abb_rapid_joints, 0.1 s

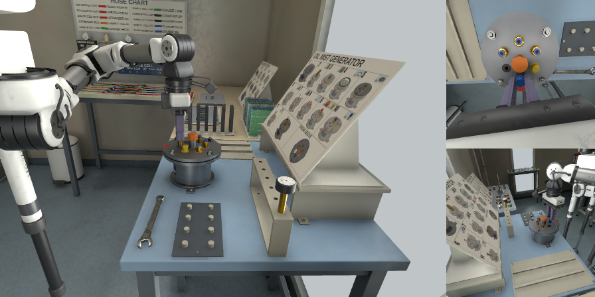R joints -83 102 67 132 66 98 130, 555 81 987, 1 0 -100, -4 -100 0, 17. Torso joints 575. Camera 485 -579 1237, 26 88 -40, 96 -26 5
MoveAbsJ [-83.5,102.5,67.4,131.7,65.8,97.7,129.8], vmax, fine, tool0;
g_MoveTo 17.1;
Set_torso [575.3];

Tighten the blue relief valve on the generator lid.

MoveAbsJ [-81.9,99.4,66.2,131.6,66.8,101.1,155.2], vmax, fine, tool0;
g_MoveTo 27.1;
